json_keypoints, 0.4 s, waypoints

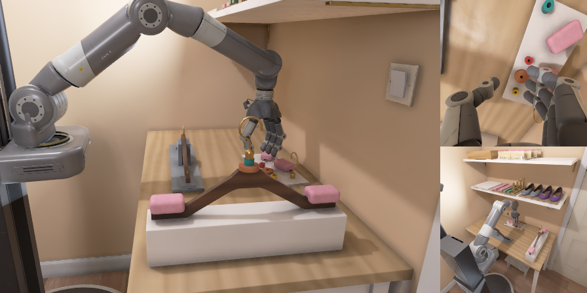R 722 8 96, -1 0 -100, 97 26 -1, 52, tips 0 -41 175, 30 34 178, 0 34 178, -30 34 178. Base. Camera 292 -1016 470, 26 91 -32, 96 -26 2
{"arm": {"points": [723.5, 7.7, 216.0, 686.8, -1.5, 96.6, 756.6, 17.0, 95.5], "thumb": [0.0, -41.2, 175.5], "index": [30.3, 34.4, 177.8], "middle": [0.0, 34.4, 177.8], "ring": [-30.3, 34.4, 177.8]}, "base": [0.0, 0.0, 0.000]}

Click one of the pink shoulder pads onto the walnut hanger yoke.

{"arm": {"points": [821.0, 18.6, 199.4, 785.9, 10.5, 79.3, 856.5, 26.7, 79.5], "thumb": [0.0, -39.0, 175.5], "index": [30.3, 36.8, 177.9], "middle": [0.0, 36.8, 177.9], "ring": [-30.3, 36.8, 177.9]}, "base": [0.1, 0.0, 0.000]}
